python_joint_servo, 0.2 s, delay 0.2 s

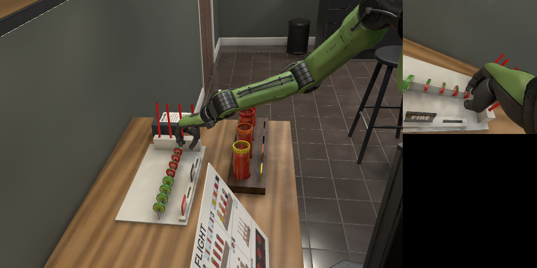R joints 1 40 87 -61 67, 488 -518 934, 16 -11 -98, 54 -82 18, 21, tips 12 29 124, 21 65 125, 3 65 126, -10 40 66. Torso joints 850. Base. Camera 869 442 1644, -35 -76 -55, -89 45 -6
arm.servo_j([0.024, 0.702, 1.510, -1.056, 1.162])
arm.gripper.move(0.021)
arm.move_thumb(0.012, 0.029, 0.124)
arm.move_index(0.021, 0.065, 0.125)
arm.move_middle(0.003, 0.065, 0.126)
arm.move_ring(-0.010, 0.040, 0.066)
torso.move(0.850)
base.move(0.000, 0.000, 0.000)

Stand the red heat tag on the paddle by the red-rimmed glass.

arm.servo_j([0.022, 0.702, 1.516, -1.059, 1.163])
arm.gripper.move(0.020)
arm.move_index(0.021, 0.064, 0.125)
arm.move_middle(0.004, 0.065, 0.126)
base.move(-0.011, 0.000, 0.062)
